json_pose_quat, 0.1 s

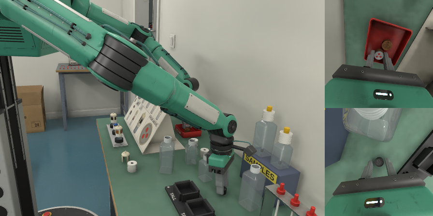R 712 -259 804, 11 -8 -99, -55 -84 1, 38. L 664 238 809, 0 0 -100, -93 -37 0, 27. Base. Camera 480 -916 1280, 4 95 -31, 100 -4 3
{"right": {"position": [0.712, -0.259, 0.804], "rotation": [0.025, 0.956, -0.285, 0.064], "gripper": 0.038}, "left": {"position": [0.664, 0.238, 0.809], "rotation": [0.000, 0.826, -0.563, 0.001], "gripper": 0.027}, "base": [0.000, 0.000, 0.000]}

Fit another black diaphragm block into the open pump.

{"right": {"position": [0.711, -0.258, 0.803], "rotation": [0.025, 0.956, -0.285, 0.065]}, "left": {"position": [0.663, 0.238, 0.806], "rotation": [0.000, 0.826, -0.563, 0.002], "gripper": 0.023}}
